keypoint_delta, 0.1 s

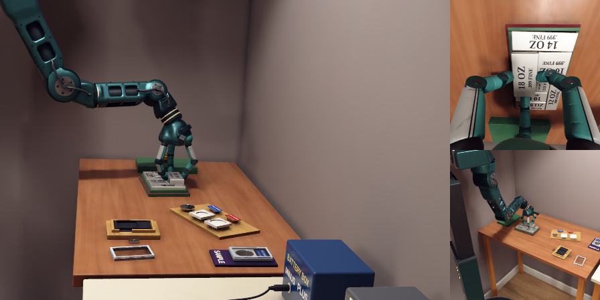R -114 492 1877, 1 100 -1, -97 1 25, 45, tips 0 -30 151, 25 14 151, -29 17 151. Base. Camera 1393, 2 21 98, 100 -7 0

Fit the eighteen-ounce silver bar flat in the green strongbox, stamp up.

R500500500485500504515500496t501523490i473476481m513496496 B500500500
